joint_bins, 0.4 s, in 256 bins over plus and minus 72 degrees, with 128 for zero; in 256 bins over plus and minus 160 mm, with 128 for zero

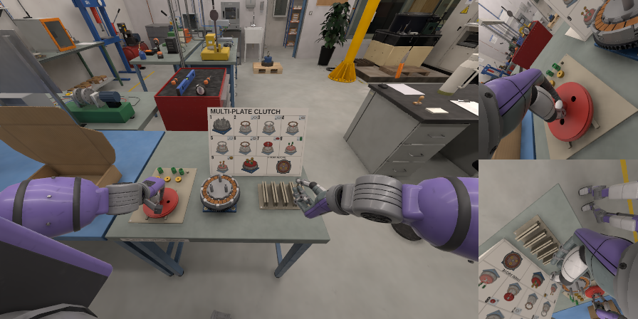R joints 89 57 -108 128 49 -44 -125, 410 -91 1021, 75 57 -33, -36 -6 -93, 14, tips 14 23 124, 24 50 125, 7 52 125, -10 43 56. L joints 7 82 -42 122 9 -54 74, 328 392 905, 0 23 -97, -99 -14 -4, 8, tips 15 -30 124, 15 -62 125, 6 -44 70, -10 -40 62. Torso joints 539. Base. Head 14 45. Camera 83 20 1437, 69 17 -70, 24 -97 0

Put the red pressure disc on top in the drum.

128 128 128 128 128 128 128 36 128 128 128 128 128 128 128 128 128 128 128 128 135 133 133 140 141 121 118 0 128 128 128 128 128 128 128 128 125 128 128 126 128 128 128 128 128 128
